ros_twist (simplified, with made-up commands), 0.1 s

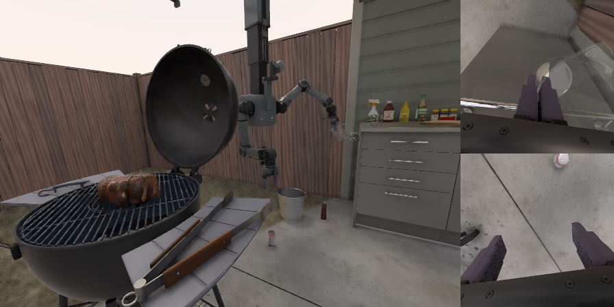R 437 -366 602, 0 0 -100, 0 100 0, 94. L 374 661 866, 17 15 -97, -38 92 7, 8. Base. Camera 1243 -1290 1085, -78 59 -21, 61 79 -6

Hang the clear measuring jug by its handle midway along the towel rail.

right_twist: {linear: {x: 0.000, y: 0.000, z: 0.000}, angular: {x: 0.00, y: 0.00, z: 0.00}}
right_gripper: {position: 0.094}
left_twist: {linear: {x: 0.063, y: 0.039, z: -0.071}, angular: {x: 0.00, y: 0.00, z: 0.00}}
left_gripper: {position: 0.000}
cmd_vel: {linear: {x: 0.000, y: 0.000}, angular: {z: 0.00}}
